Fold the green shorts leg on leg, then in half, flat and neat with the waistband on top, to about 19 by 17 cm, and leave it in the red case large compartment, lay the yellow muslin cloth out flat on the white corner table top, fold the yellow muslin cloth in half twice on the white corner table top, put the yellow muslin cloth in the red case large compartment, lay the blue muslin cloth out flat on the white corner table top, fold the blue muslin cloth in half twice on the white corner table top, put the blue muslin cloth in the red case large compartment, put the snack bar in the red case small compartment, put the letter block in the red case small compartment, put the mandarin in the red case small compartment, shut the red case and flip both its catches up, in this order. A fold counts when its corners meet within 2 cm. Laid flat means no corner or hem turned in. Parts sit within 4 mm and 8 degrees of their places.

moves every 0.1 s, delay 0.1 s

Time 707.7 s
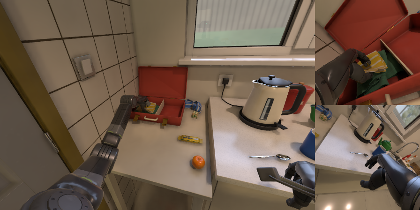C529 R587594297515597519561476575049t515515624i524579625m506579625r490540566l479539560e623573219 L478615445510593535474536411024t515473625i524434626m506434625r490460566l479461560e448602335 E542526

L499495494492500503500
L499496494491500503500
L499496495491500503500
L499497495492500503500
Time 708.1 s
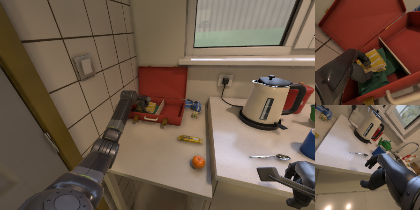C529 R587594297515597519561476575049t515515624i524579625m506579625r490540566l479539560e623573219 L477614442507597523473524407024t515473625i524434626m506434625r490460566l479461560e450597337 E542526

L499497495492500503500
L499498495491500502500
L499498495491500502500
L499499496492500502500
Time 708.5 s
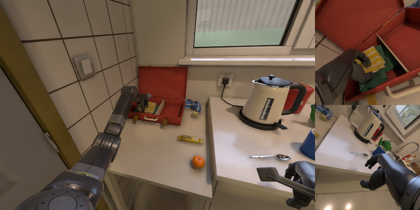C529 R587594297515597519561476575049t515515624i524579625m506579625r490540566l479539560e623573219 L477614440504599511472512405024t515473625i524434626m506434625r490460566l479461560e452592340 E542526

L499499496492500503500
L499500496492500503500
L500500496493500502500
L500500497494500502500
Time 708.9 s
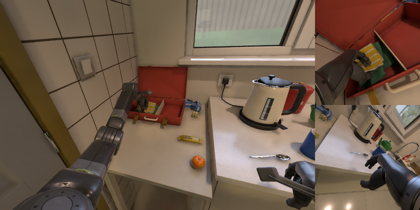C529 R587594297515597519561476575049t515515624i524579625m506579625r490540566l479539560e623573219 L476615439500600500472500404024t515473625i524434626m506434625r490460566l479461560e455587343 E542526

L500500498496500501500
L500499498
hold
hold
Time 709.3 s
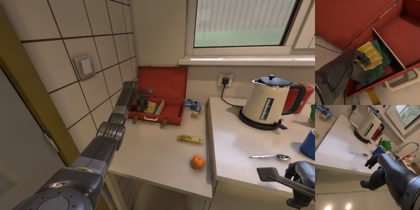C529 R587594297515597519561476575049t515515624i524579625m506579625r490540566l479539560e623573219 L476615438499600495472495404024t515473625i524434626m506434625r490460566l479461560e456585344 E542526

hold
L500500499499500501500
L500502499498500501500
L501504500497500501500
L501504500497500501500
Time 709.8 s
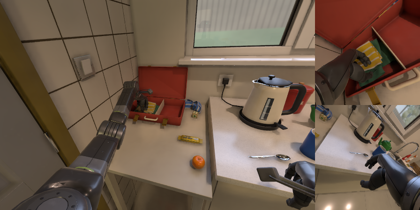C529 R587594297515597519561476575049t515515624i524579625m506579625r490540566l479539560e623573219 L476617439498600492472492404024t515473625i524434626m506434625r490460566l479461560e458583344 E542526

L501504500498501501500
L500504500498500501500
L500504500498500501500
L501504500497500501500
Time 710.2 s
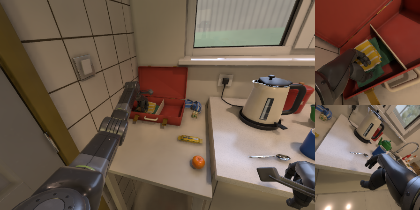C529 R587594297515597519561476575049t515515624i524579625m506579625r490540566l479539560e623573219 L476619439496599489472488405024t515473625i524434626m506434625r490460566l479461560e460579346 E542526

L501503499
hold
hold
hold
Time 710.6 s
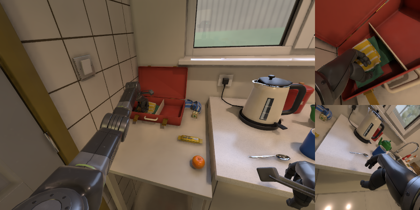C529 R587594297515597519561476575049t515515624i524579625m506579625r490540566l479539560e623573219 L476620439496599487472486405024t515473625i524434625m506434625r490460566l479461560e462577346 E542526

hold
hold
Li500499500
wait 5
L500496498m500499500
L500492498
L500488499i500499500
L500484499
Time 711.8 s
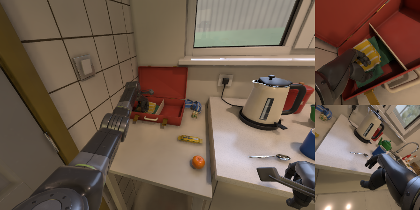C529 R587594297515597519561476575049t515515624i524579625m506579625r490540566l479539560e623573219 L476619439496599487472486405024t515473625i524434625m506433625r490460566l479461560e462576346 E542526

L500483498502500500500m500501500
L500482498504500499500
L500484498506500498500i500501500
L501484499508500497500
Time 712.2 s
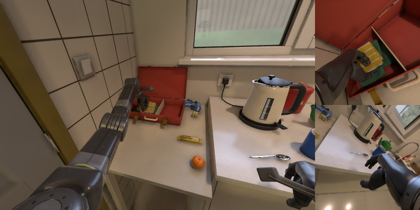C529 R587594297515597519561476575049t515515624i524579625m506579625r490540566l479539560e623573219 L476613439497599490472490405024t515473625i524433625m506434625r490460566l479461560e459578346 E542526

L502484500509500497500
L503483501510500497500
L504484502510500497500
L504485502510500497500
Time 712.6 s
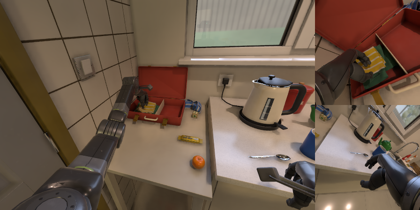C529 R587594297515597519561476575049t515515624i524579625m506579625r490540566l479539560e623573219 L477607441501600503472503404024t515473625i524434625m506434625r490460566l479461560e456585344 E542526

L503487502508500497500
L502491501505500498500
L501495500
hold
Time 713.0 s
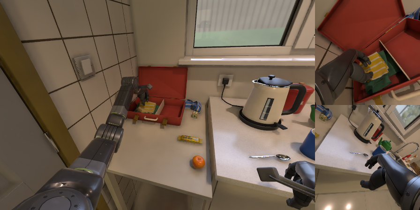C529 R587594297515597519561476575049t515515624i524579625m506579625r490540566l479539560e623573219 L479603442504599513472513405024t515473625i524434625m506434625r490460566l479461560e454587343 E542526

hold
hold
L502499501502500500500
L504499503503501499500
L506501505503502499500
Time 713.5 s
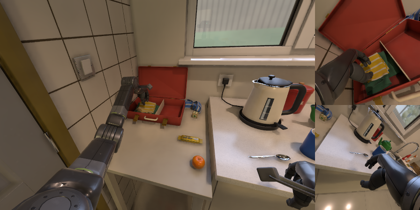C529 R587594297515597519561476575049t515515624i524579625m506579625r490540566l479539560e623573219 L479603443504599514472515405024t515473625i524434625m506434625r490460566l479461560e455587343 E542526

L507501506504503498500
L508503506505503498500
L508505507506503498500
L508506507506504498500
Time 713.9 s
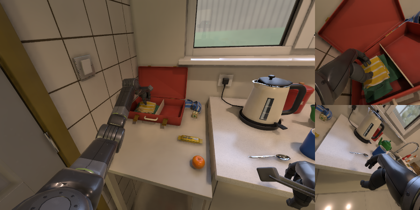C529 R587594297515597519561476575049t515515624i524579625m506579625r490540566l479539560e623573219 L482604446507598520469521407024t515473625i524434625m506434625r490460566l479461560e456588343 E542526

L507506506505504498500
L506505505505504498500
L506506504506504498500
L505507503506504498500
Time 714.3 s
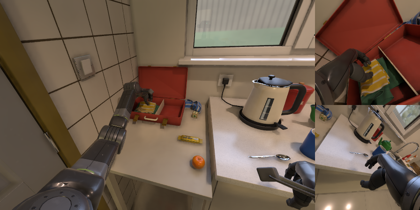C529 R587594297515597519561476575049t515515624i524579625m506579625r490540566l479539560e623573219 L485607450511596526464528411024t515473625i524434625m506434625r490460566l479461560e457589342 E542526

L504508503505503498500
L503508502504502499500
L503509502
L502510501
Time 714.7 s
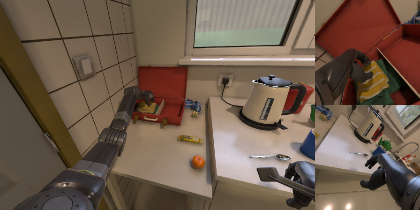C529 R587594297515597519561476575049t515515624i524579625m506579625r490540566l479539560e623573219 L487611451514594531461534414024t515473625i524434625m506434625r490460566l479461560e458591341 E542526

L502511501
L501510500
L500509499
L500507498
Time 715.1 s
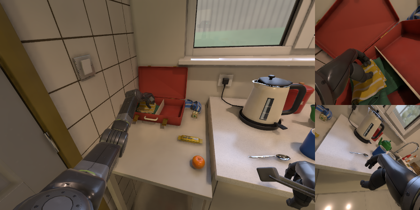C529 R587594297515597519561476575049t515515624i524579625m506579625r490540566l479539560e623573219 L487616452514594532461535415024t515473625i524434625m506434625r490460566l479461560e458592341 E542526

L500505498
L501502500
L502499501
L503498502
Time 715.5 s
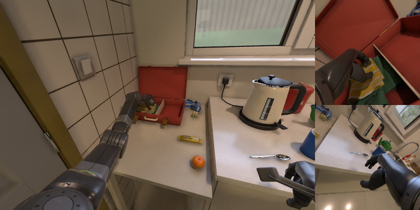C529 R587594297515597519561476575049t515515624i524579625m506579625r490540566l479539560e623573219 L487618453514594532461535414024t515473625i524434625m506434625r490460566l479461560e459592341 E542526

L502498501
L502498502
L502498502
hold
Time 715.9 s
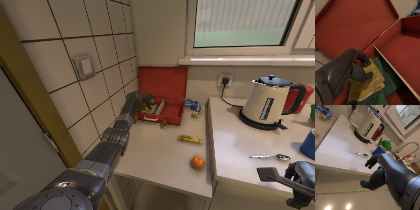C529 R587594297515597519561476575049t515515624i524579625m506579625r490540566l479539560e623573219 L488618454514594532461535415024t515473625i524434625m506434625r490460566l479461560e461589342 E542526

L501497499
L500495498
L500491498
L498485497
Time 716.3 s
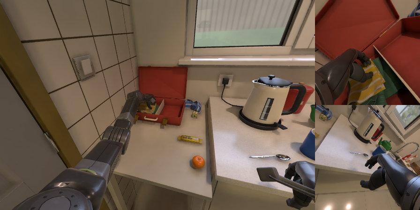C529 R587594297515597519561476575049t515515624i524579625m506579625r490540566l479539560e623573219 L489617454514594532461535415024t515473625i524434625m506434625r490460566l479461560e461589343 E542526

L496480495
L494477491
L492476489
L491476489
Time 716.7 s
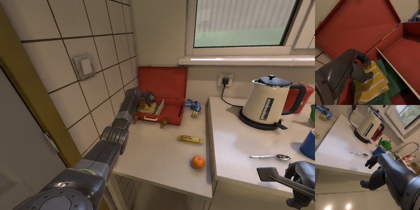C529 R587594297515597519561476575049t515515624i524579625m506579625r490540566l479539560e623573219 L487610452514594532461535415024t515473625i524434625m506434625r490460566l479461560e457590342 E542526

L491479489
L495487492
hold
L500498499
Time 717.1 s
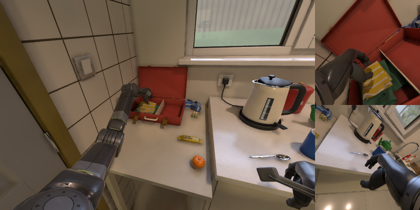C529 R587594297515597519561476575049t515515624i524579625m506579625r490540566l479539560e623573219 L484604449514594532461535415024t515473625i524434625m506434625r490460566l479461560e454591341 E542526

L500498499
hold
L502495497t500505500i500494500m500494500
L506490495500501499500
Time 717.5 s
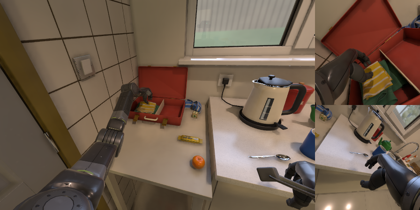C529 R587594297515597519561476575049t515515624i524579625m506579625r490540566l479539560e623573219 L484604449514594532461535414024t515473625i524434625m506434625r490460566l479461560e454591341 E542526

L512483493501502499500
L518478492502502499500t500502500
L523479491502502499500
L527484490502502499500
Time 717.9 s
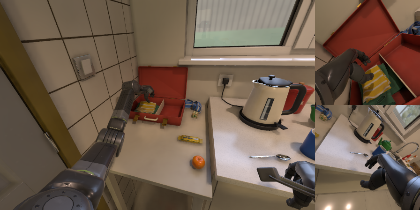C529 R587594297515597519561476575049t515515624i524579625m506579625r490540566l479539560e623573219 L490598447516593533460536416034t515478625i524428625m506428625r490460566l479461560e456591341 E542526

L530490489501502499500
L532495489501501499500
L533496490501501499500
L536497490501501499500
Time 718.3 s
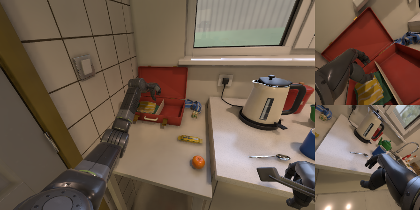C529 R587594297515597519561476575049t515515624i524579625m506579625r490540566l479539560e623573219 L504594443518592534459539418035t515478625i524428625m506428625r490460566l479461560e461593341 E542526

L536496490501501499500
L538496489502501499500
L538497490
L539498491501501499500
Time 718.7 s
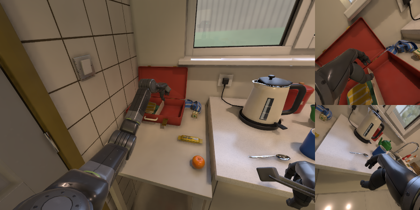C529 R587594297515597519561476575049t515515624i524579625m506579625r490540566l479539560e623573219 L517594440519592535458540419035t515478625i524428625m506428625r490460566l479461560e469594340 E542526

L538498492501501499500
L537498493502501500500
L537498494
L537500495
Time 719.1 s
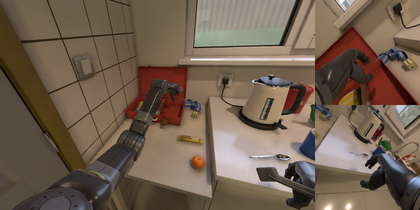C529 R587594297515597519561476575049t515515624i524579625m506579625r490540566l479539560e623573219 L532593438520591537457542420035t515478625i524428625m506428625r490460566l479461560e478593340 E542526

L535502496
L533505496
L527506497
L522506498
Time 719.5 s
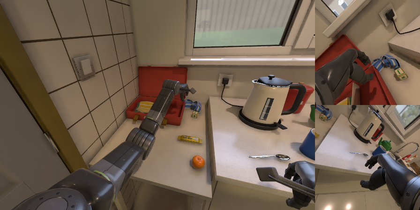C530 R582590295515597519562476575049t515515624i524579625m506579625r490540566l479539560e618570217 L542592435520591537457542420035t515478625i524428625m506428625r490460566l479461560e482587337 E542526

L514503499
hold
L501498498
hold
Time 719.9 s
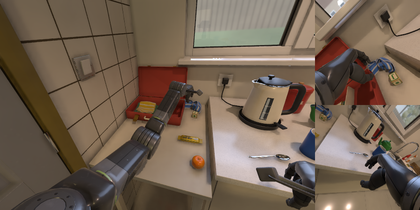C530 R582590295515597519562476575049t515515624i524579625m506579625r490540566l479539560e618570217 L547594435520591537457542420035t515478625i524428625m506428625r490460566l479461560e484586337 E542526

hold
E498500
E483500
E460499
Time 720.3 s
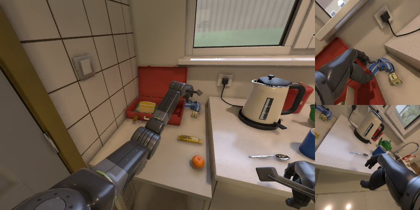C530 R582590295515597519561476575049t515515624i524579625m506579625r490540566l479539560e618570217 L546594435520591537457542420035t515478625i524428625m506428625r490460566l479461560e484586337 E542526

E441499
E441499
hold
hold
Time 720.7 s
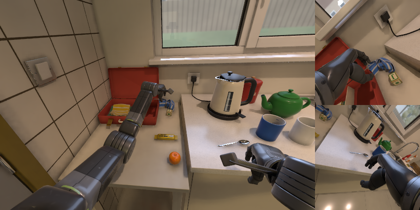C531 R564597309511597521546476586049t515515624i524579625m506579625r490540566l479539560e614576239 L502600439512591540473542413035t515478625i524428625m506428625r490460566l479461560e460593330 E528526

hold
hold
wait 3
L499498499 B500500499
L497498499 B500500497
